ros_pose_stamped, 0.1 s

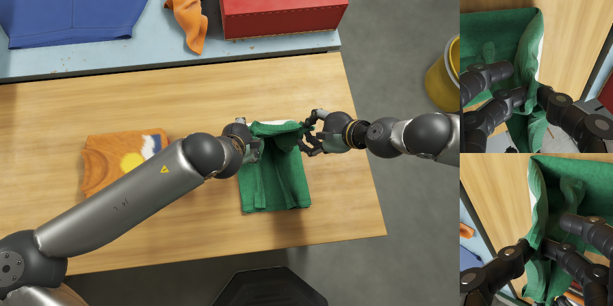R 630 -88 169, 44 34 -83, -88 0 -47, 1, tips 0 -10 146, 23 29 146, 0 8 147, -23 30 147. L 629 73 170, 46 -29 -84, 88 0 48, 1, tips 0 8 145, 23 -29 146, 0 -11 146, -23 -29 147. Base. Camera 360 150 913, 29 -4 -95, -11 -99 1
right_pose: {position: {x: 0.6299, y: -0.0877, z: 0.1692}, orientation: {x: -0.704, y: 0.647, z: -0.048, w: 0.288}}
right_gripper: {position: 0.0006}
right_thumb: {thumb_x: 0.0000, thumb_y: -0.0101, thumb_z: 0.1455}
right_index: {index_x: 0.0230, index_y: 0.0293, index_z: 0.1464}
right_middle: {middle_x: 0.0000, middle_y: 0.0082, middle_z: 0.1467}
right_ring: {ring_x: -0.0230, ring_y: 0.0300, ring_z: 0.1472}
left_pose: {position: {x: 0.6287, y: 0.0729, z: 0.1700}, orientation: {x: 0.703, y: 0.653, z: 0.073, w: 0.273}}
left_gripper: {position: 0.0009}
left_thumb: {thumb_x: 0.0000, thumb_y: 0.0080, thumb_z: 0.1453}
left_index: {index_x: 0.0230, index_y: -0.0293, index_z: 0.1464}
left_middle: {middle_x: 0.0000, middle_y: -0.0105, middle_z: 0.1462}
left_ring: {ring_x: -0.0230, ring_y: -0.0295, ring_z: 0.1469}
base: {forward: 0.0000, left: 0.0000, turn_left: 0.000}

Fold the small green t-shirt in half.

right_pose: {position: {x: 0.6096, y: -0.0881, z: 0.1538}, orientation: {x: -0.701, y: 0.634, z: -0.076, w: 0.319}}
right_gripper: {position: 0.0000}
right_thumb: {thumb_x: 0.0000, thumb_y: -0.0018, thumb_z: 0.1422}
right_index: {index_x: 0.0230, index_y: 0.0297, index_z: 0.1472}
right_middle: {middle_x: 0.0000, middle_y: -0.0027, middle_z: 0.1424}
right_ring: {ring_x: -0.0230, ring_y: 0.0296, ring_z: 0.1471}
left_pose: {position: {x: 0.6080, y: 0.0720, z: 0.1551}, orientation: {x: 0.701, y: 0.638, z: 0.103, w: 0.301}}
left_gripper: {position: 0.0000}
left_thumb: {thumb_x: 0.0000, thumb_y: -0.0078, thumb_z: 0.1369}
left_index: {index_x: 0.0230, index_y: -0.0293, index_z: 0.1463}
left_middle: {middle_x: 0.0000, middle_y: 0.0127, middle_z: 0.1349}
left_ring: {ring_x: -0.0230, ring_y: -0.0295, ring_z: 0.1472}
base: {forward: -0.0001, left: -0.0001, turn_left: 0.000}
